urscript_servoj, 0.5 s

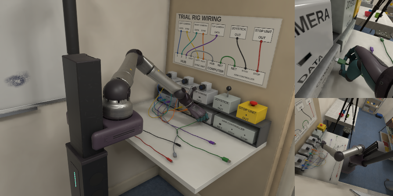R joints -41 76 -50 86 12 19 114, 669 -34 35, 47 3 -88, 5 -100 -1, 4, tips 19 33 107, 18 60 108, 6 45 63, -10 44 55, -22 42 51. Torso joints 722. Base. Camera -447 -806 683, 60 71 -36, 77 -64 4
servoj([-0.7148, 1.3228, -0.8757, 1.4995, 0.2055, 0.3261, 1.9854])
rq_move(244)
set_thumb([0.019, 0.033, 0.107])
set_index([0.018, 0.060, 0.108])
set_middle([0.006, 0.045, 0.063])
set_ring([-0.010, 0.044, 0.055])
set_little([-0.022, 0.042, 0.051])
set_torso([0.722])
set_base([0.000, 0.000, 0.0000])

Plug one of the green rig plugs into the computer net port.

servoj([-0.7095, 1.3359, -0.8825, 1.4712, 0.2128, 0.3392, 1.9911])
rq_move(255)
set_thumb([0.021, 0.057, 0.092])
set_index([0.023, 0.038, 0.093])
set_ring([-0.010, 0.043, 0.056])
set_base([0.000, 0.000, -0.0002])
